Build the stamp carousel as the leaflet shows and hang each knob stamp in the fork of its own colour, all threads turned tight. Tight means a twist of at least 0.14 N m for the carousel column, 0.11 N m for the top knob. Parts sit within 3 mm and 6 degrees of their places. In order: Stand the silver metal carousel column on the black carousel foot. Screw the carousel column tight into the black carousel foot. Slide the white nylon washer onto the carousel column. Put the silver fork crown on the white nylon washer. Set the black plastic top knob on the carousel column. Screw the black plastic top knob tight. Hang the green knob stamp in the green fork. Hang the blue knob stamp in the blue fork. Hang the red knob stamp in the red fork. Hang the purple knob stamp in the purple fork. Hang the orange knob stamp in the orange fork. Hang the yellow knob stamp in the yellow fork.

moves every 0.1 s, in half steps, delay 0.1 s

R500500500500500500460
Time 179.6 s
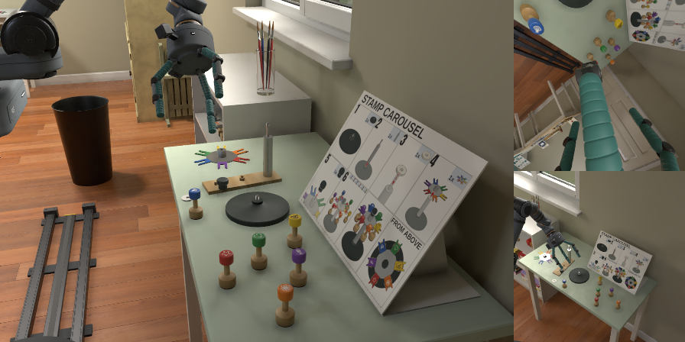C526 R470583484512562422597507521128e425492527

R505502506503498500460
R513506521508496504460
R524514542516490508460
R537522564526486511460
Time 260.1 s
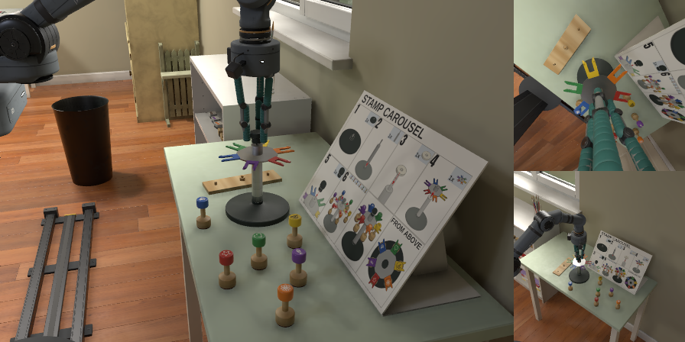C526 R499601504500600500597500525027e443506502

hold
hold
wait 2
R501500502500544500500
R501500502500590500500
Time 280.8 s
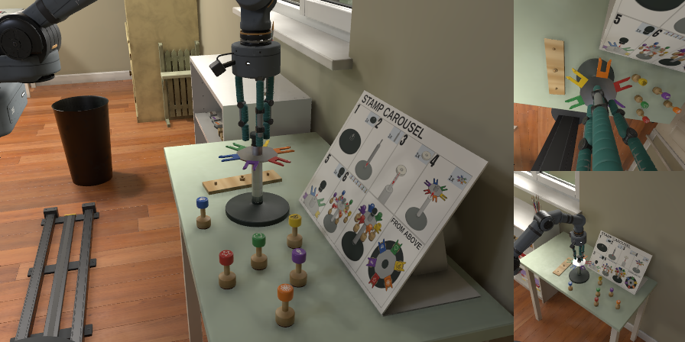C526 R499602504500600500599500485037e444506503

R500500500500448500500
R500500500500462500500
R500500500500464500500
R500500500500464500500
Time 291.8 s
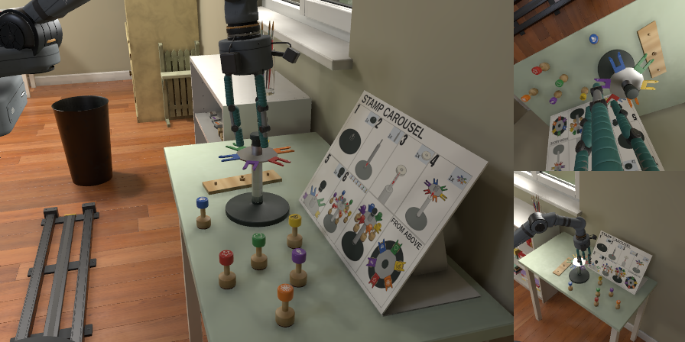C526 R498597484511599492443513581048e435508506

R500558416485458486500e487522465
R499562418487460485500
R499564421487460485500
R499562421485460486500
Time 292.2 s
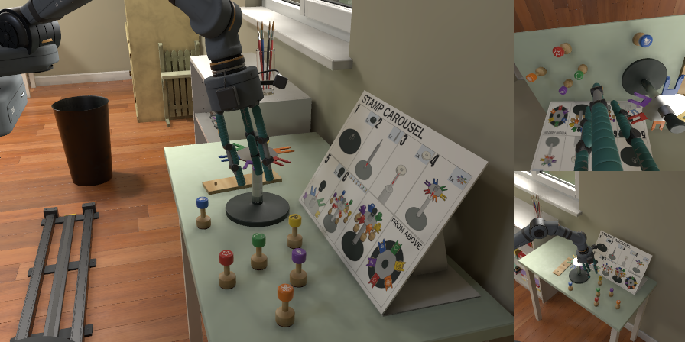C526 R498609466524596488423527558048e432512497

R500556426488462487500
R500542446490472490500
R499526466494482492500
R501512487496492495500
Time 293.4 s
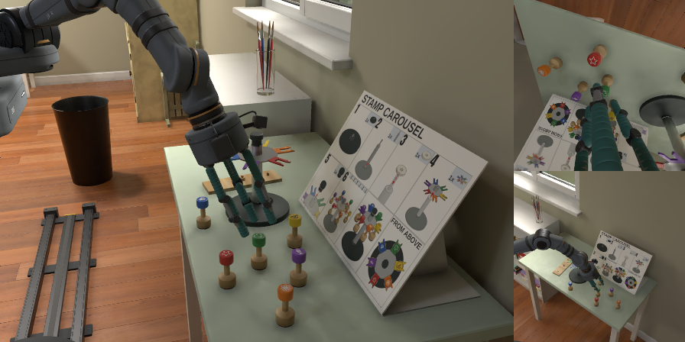C526 R498623449538591487413540529047e430520485

R502528506
R502534503
R501532502
R502522499500500500500
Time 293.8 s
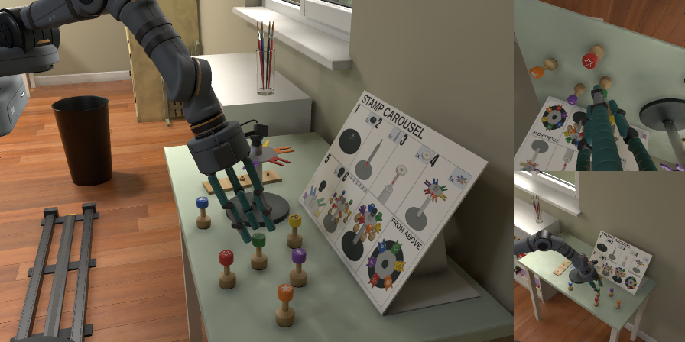C526 R498629450538592487413540529040e432524485

R500510500
hold
hold
R500500500
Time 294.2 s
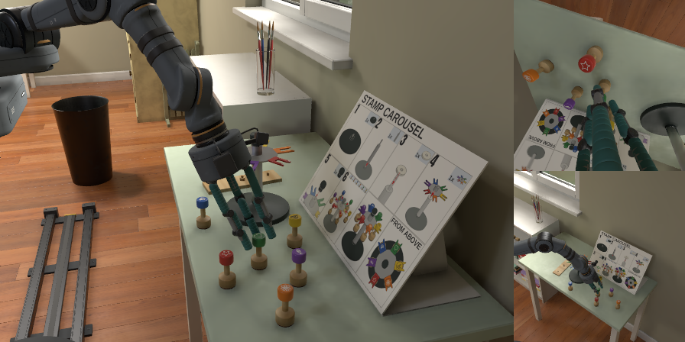C526 R498631450538592487413540529040e432525485

R500500500500500500480
hold
hold
hold
hold
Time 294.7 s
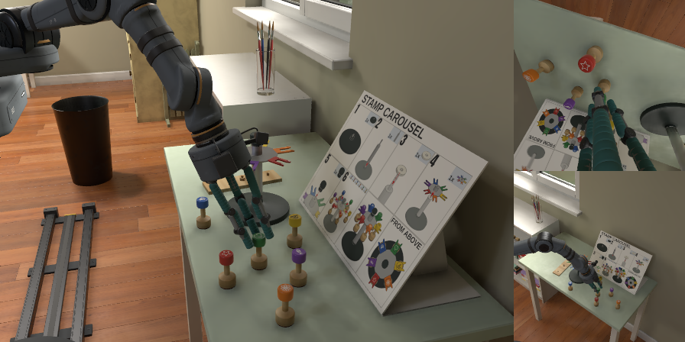C526 R498631450538592487413540529027e432525485

hold
hold
R500500500500500500493
R500498500500500500504
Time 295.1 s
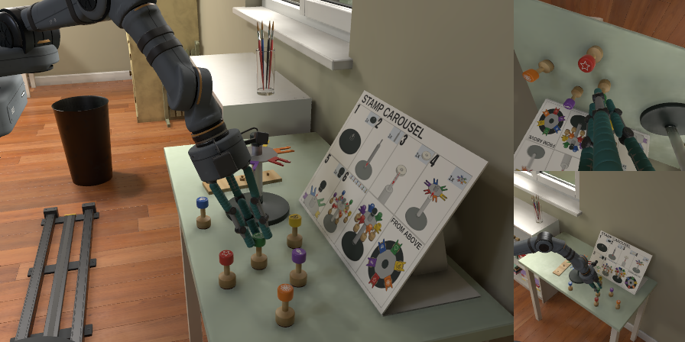C526 R498631450538592487413540529025e432525485

R500484500
R495466506
R477454532500494500500
R456452562501488502500
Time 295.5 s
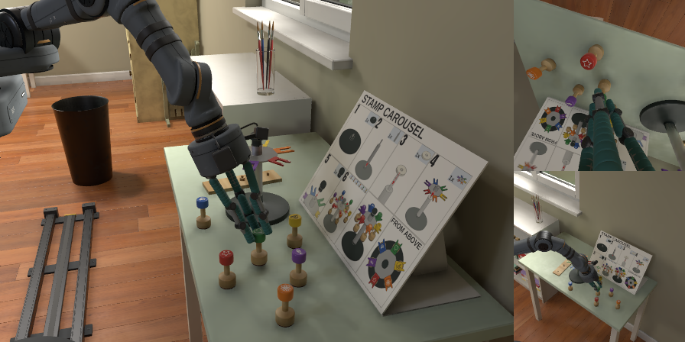C526 R498628450538591487413540529025e431522486

R443452582501486502500
R438458588501484502500e439450562
R436462589500484503500
R436462589500484503500
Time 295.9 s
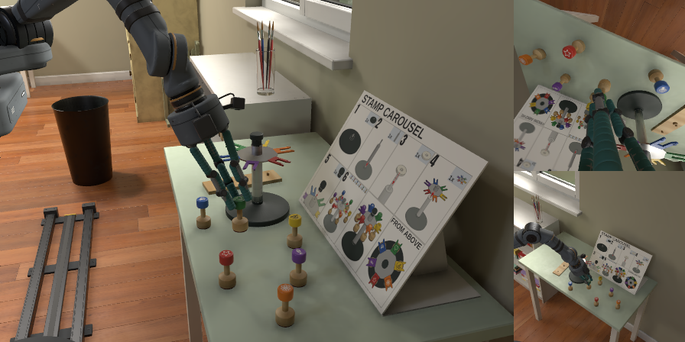C526 R487617466540591491411541520025e420511497

R438462588501484502500
R439462590501484502500
R446466595501484502500
R456474602501484502500
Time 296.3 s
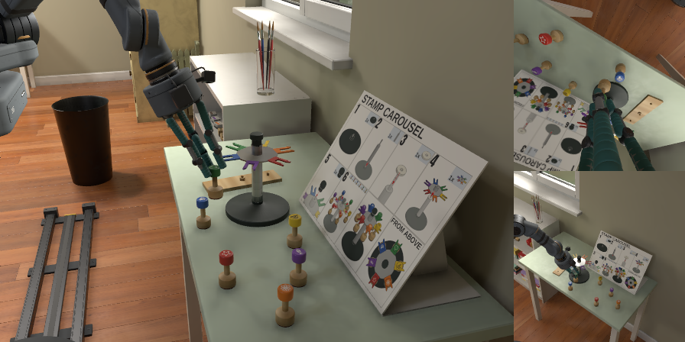C526 R473608487541591496409541508025e403498512

R475486608500484503500
R495494611500484503500
R524498604501484502500
R545500591503484500500
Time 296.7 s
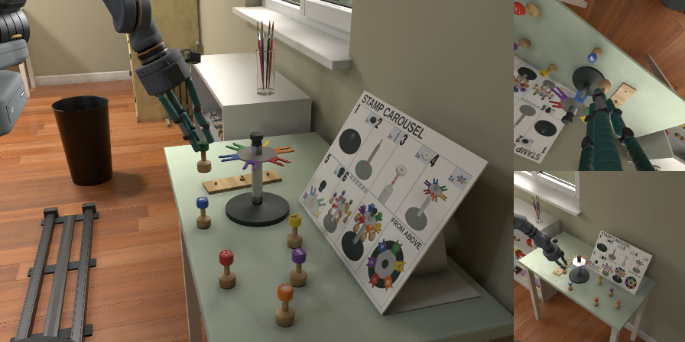C526 R469605510540592500408540497025e400494524

R547500564503488500500
R538500539502492499500
R520498517
hold
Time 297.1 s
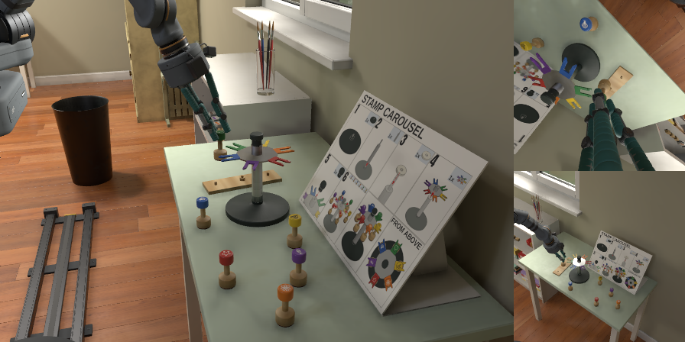C526 R478605522539592504409540491025e406496527

hold
hold
R508502491
R517502483
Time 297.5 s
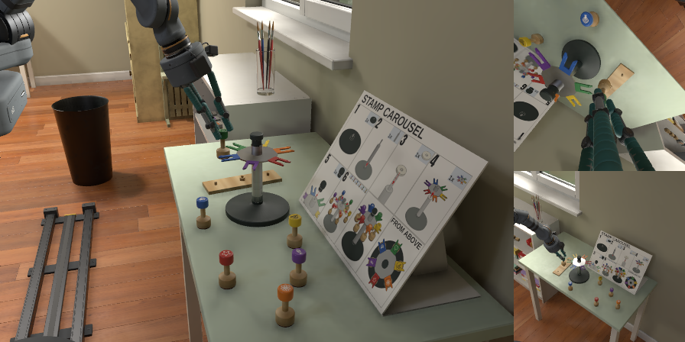C526 R478605522540592505409540491025e406496527

R525502474
R529502471
R530504473
R527504475e515518487
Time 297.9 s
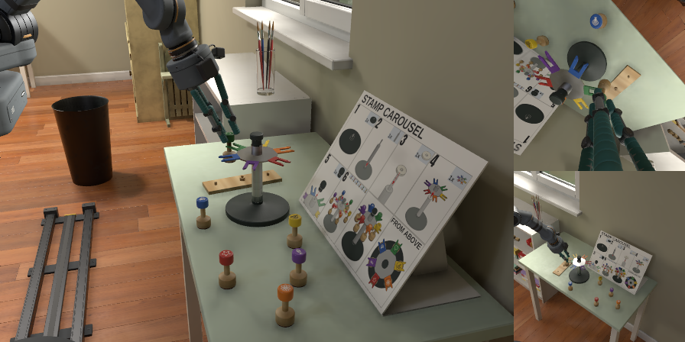C526 R483605517540592505409540491025e410498524

R515510487
R505512496499500498512
R502508499
hold
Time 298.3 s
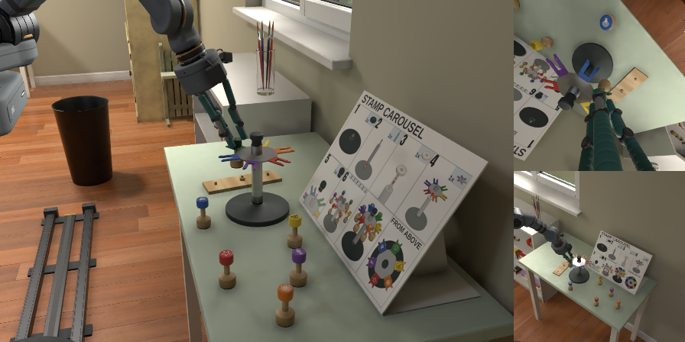C526 R486607514540592505409540491026e413501522

R500500500
hold
hold
R500484500
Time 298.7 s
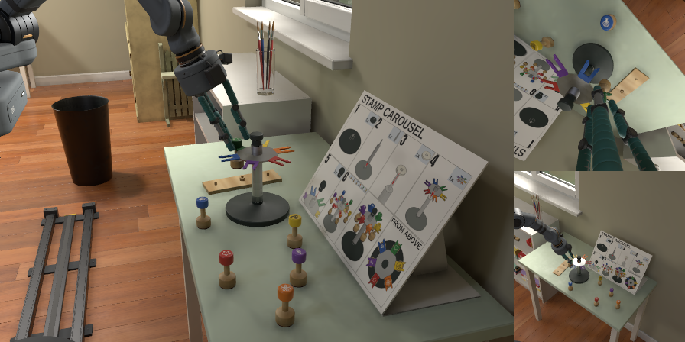C526 R486607514540591504409540491038e412501522

R496468495500498500510
R484464475500494503500
R466474451500490503500
R452494428500484503500
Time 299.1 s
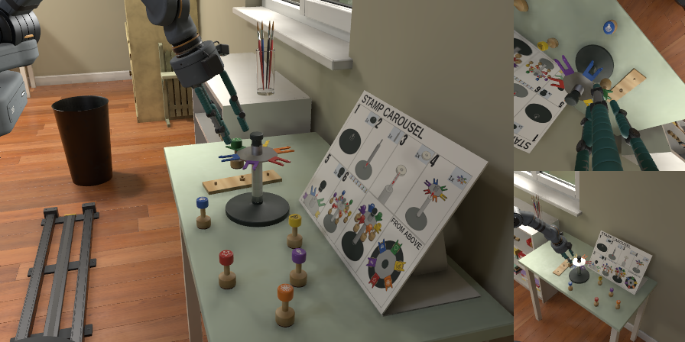C526 R483601509539592505409540487048e409497520

R445516416500480503500
R444536417500480503500
R449550424500478503500
R462570441500476503500
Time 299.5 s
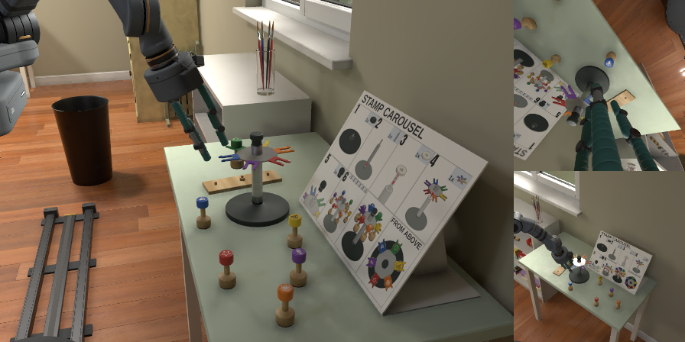C526 R471607492537592511412538473048e406500507

R476582461500478503500
R489570481500484503500
R495548494498490501500
R497522500
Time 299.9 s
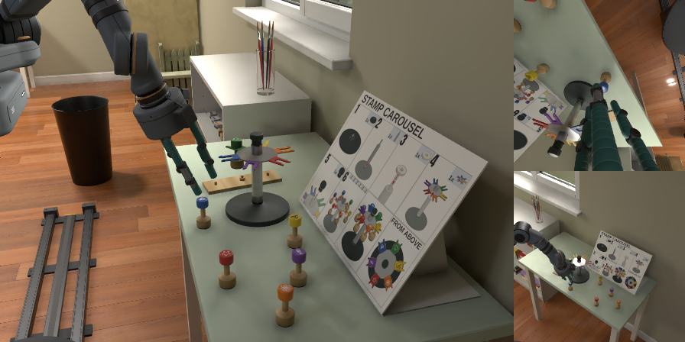C526 R468621486534593516415537463048e409508500

R498506501
hold
hold
R503508500498500501492
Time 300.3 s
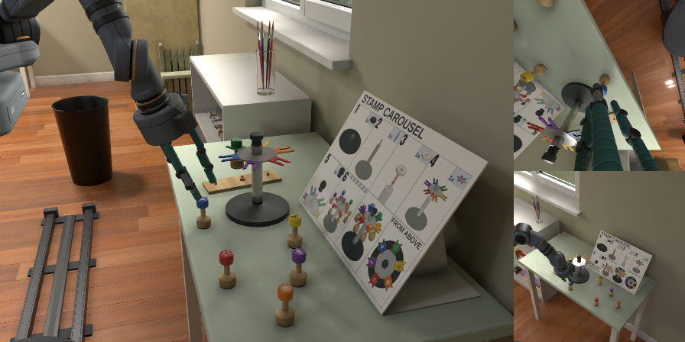C526 R468623486534593516415537462048e410510499

R503518500
R503528500
R503534500
R500530500
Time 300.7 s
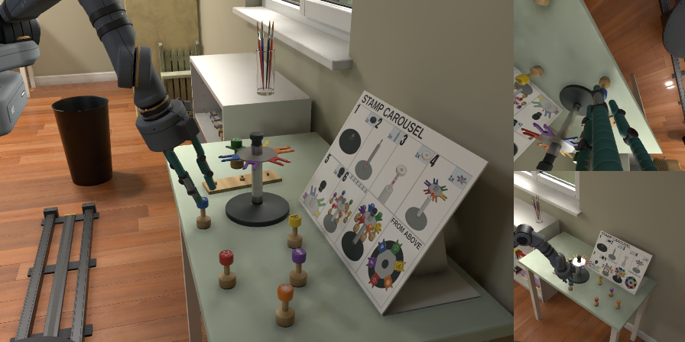C526 R468628487533593515415536462040e412514498

R500522500
R500512500
hold
hold
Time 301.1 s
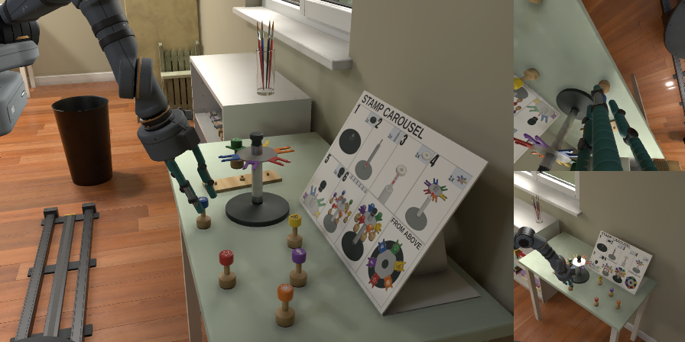C526 R468631486533593515415536462040e413517498

hold
R500500500500500500480
hold
hold
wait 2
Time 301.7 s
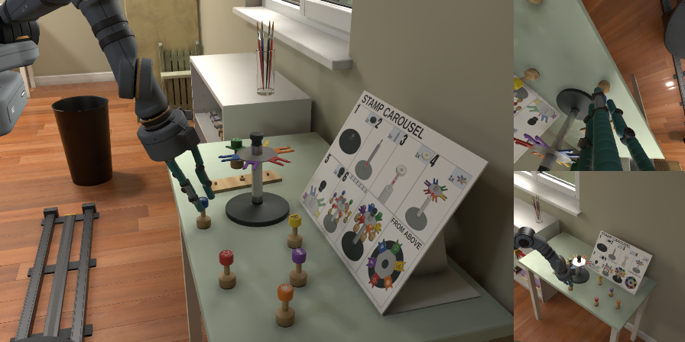C526 R468631486533593515415536462027e413516498

hold
hold
R500500500500500500493
R500492500
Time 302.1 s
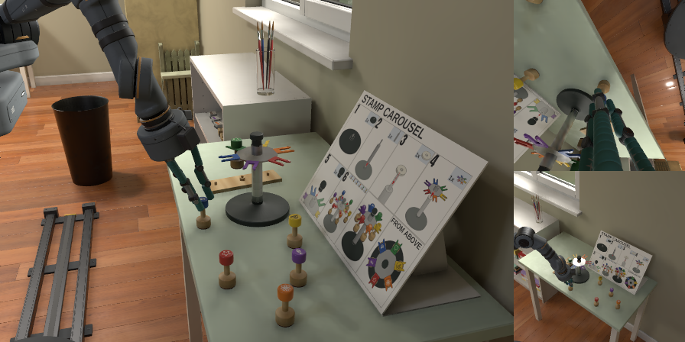C526 R468631486533593515415536462026e413516498

R500478500
R502452506500510500504
R505426514500526500500
R508412524500540500500
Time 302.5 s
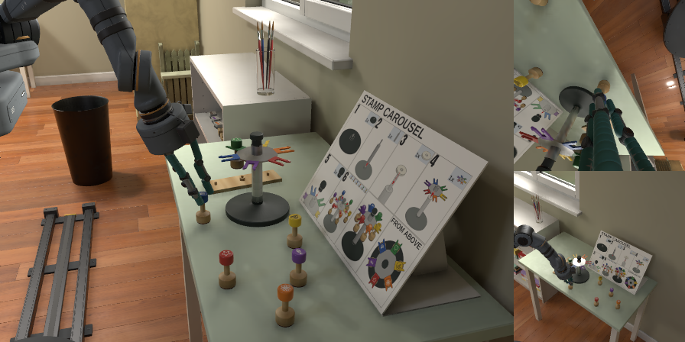C526 R468626487534593514414537464026e411512499

R514412532500548500500e478428561
R516428535500544500500e483444557
R514454532501532502500
R510476520502518499500
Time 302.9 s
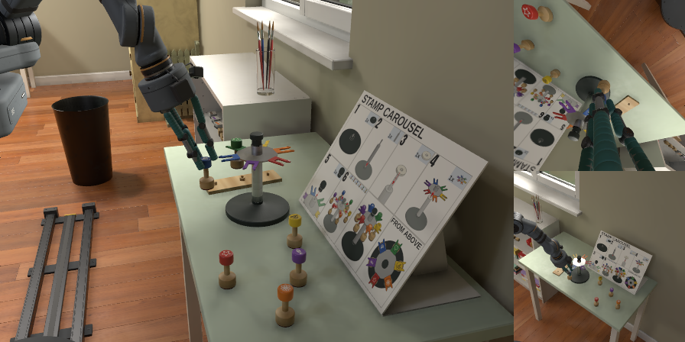C526 R471607494537593501407537495026e406496513

R505494506502508499500
hold
hold
R512500503
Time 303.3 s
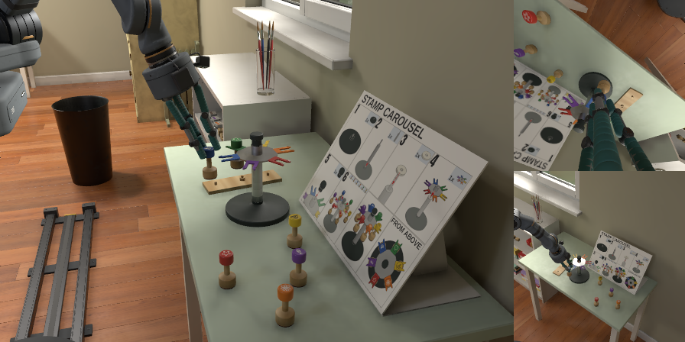C526 R472605495537593500407537500026e406495514

R523500508
R533500511
R538502512
R538502512
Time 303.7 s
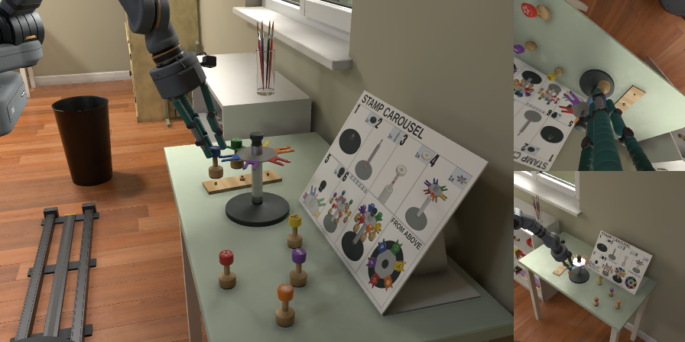C526 R476605497537593500407537500026e409496514

R534504509
R522508506
R510512503500500500512
hold
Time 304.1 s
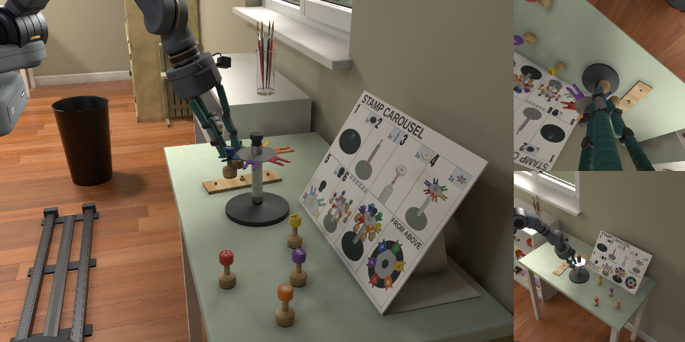C526 R483607499537593500407537500026e414498515

hold
hold
hold
hold
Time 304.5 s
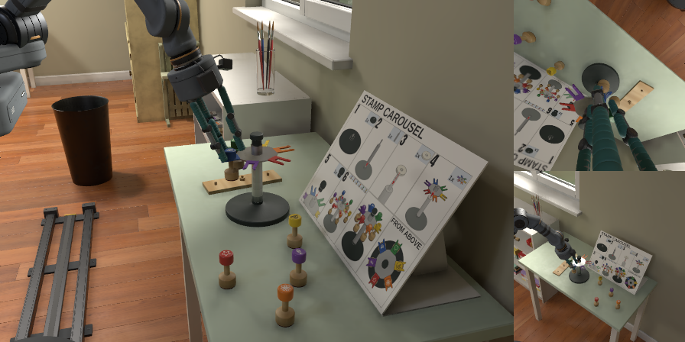C526 R484607499537593500407537500038e415499515

R500486500
R499470496500502500510
R497460472500506500500
R498462444499510498500
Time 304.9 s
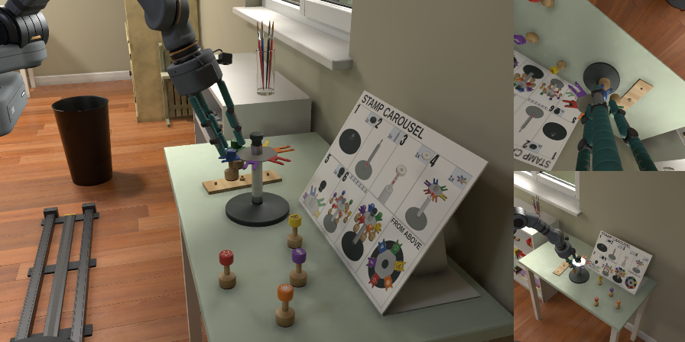C526 R483603498537593499407537501043e414497515

R502488419499514498500
R502518404500518500500
R501538400502520499500
R501542400500520497500
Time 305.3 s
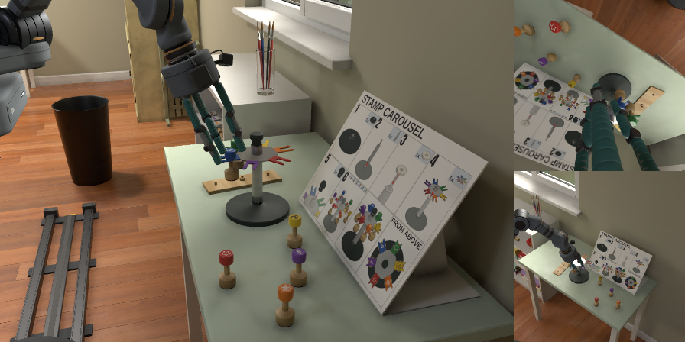C526 R483603480537593495408537512048e414496508

R499544401499518498500
R502542402499518498500
R502542402499520498500
R500544403499520498500
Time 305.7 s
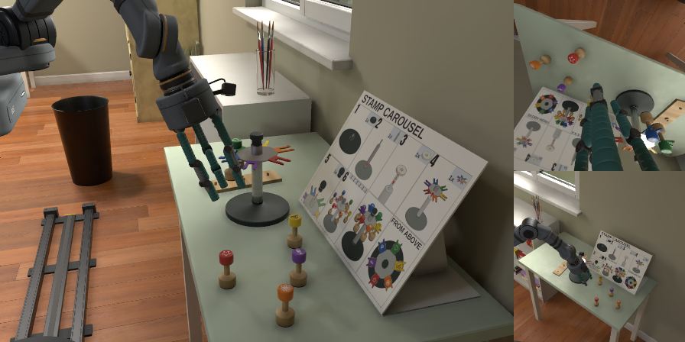C526 R484613456536592489411538527048e420506491

R500542406499518498500
R499538411498518497500
R500528433498514497500
R501518457499508498500
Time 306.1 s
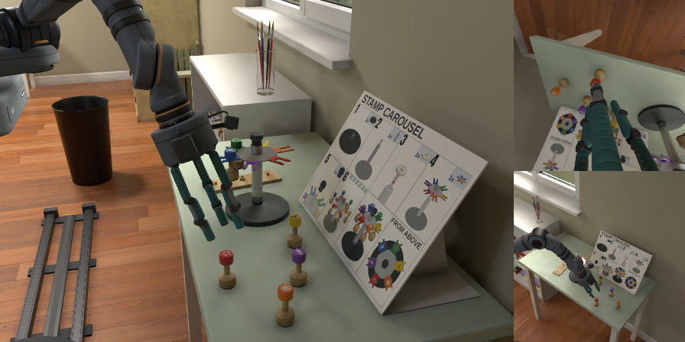C526 R483621439536592485415539537048e423512482

R500508480
hold
hold
R500500503500502500500
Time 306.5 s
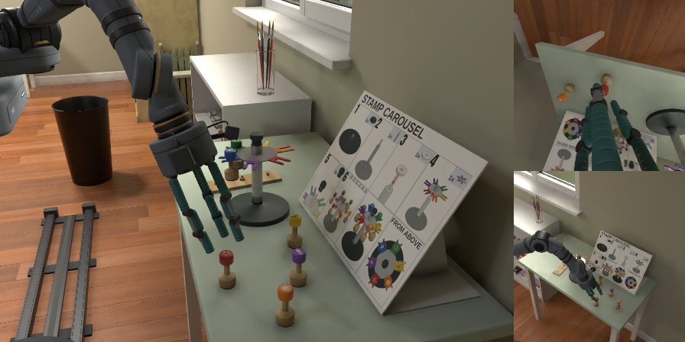C526 R483623435536592484416539538048e424515478

hold
R500504500500500500492
R503512500
R503522500
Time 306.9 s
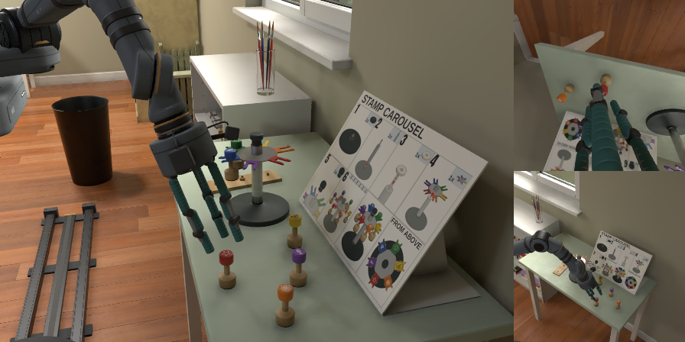C526 R483623435536592483417539539044e424515478

R501532502
R501534502
R500528500
R500516500
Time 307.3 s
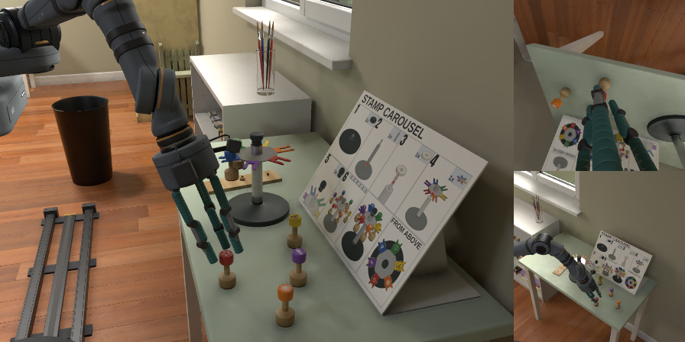C526 R484630436536592483417539539040e426519477

R500506500
hold
hold
R500500500500500500480
hold
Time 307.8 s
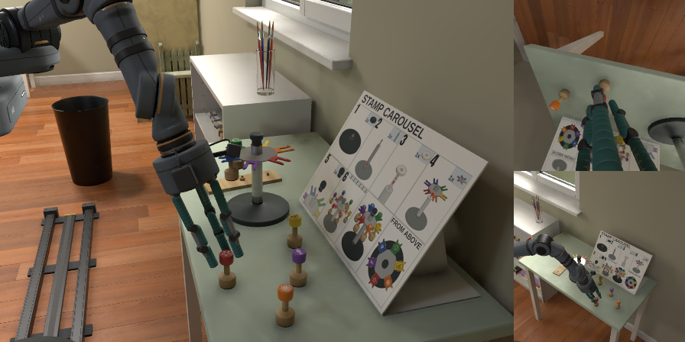C526 R484631436536592483417539539040e426521477

hold
hold
hold
hold
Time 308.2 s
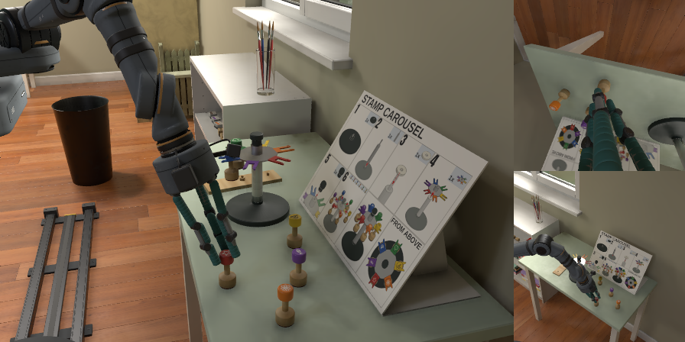C526 R484631436536592483417539539026e426521477

R500500500500500500492
hold
R500492500
R500480500500500500504e492488509
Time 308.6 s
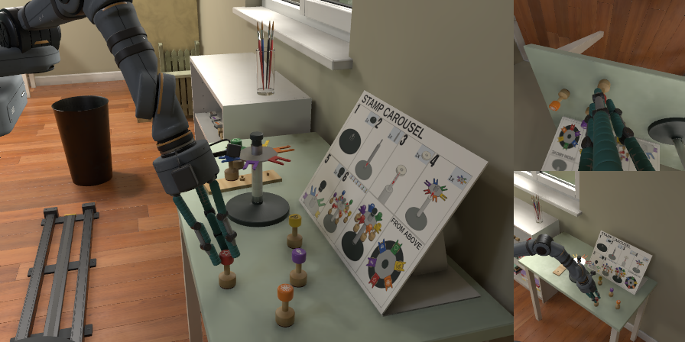C526 R484631436536592483417539539026e426521477

R508466514500502500500
R525456537500504500500
R538454559500504500500
R548460572500504500500
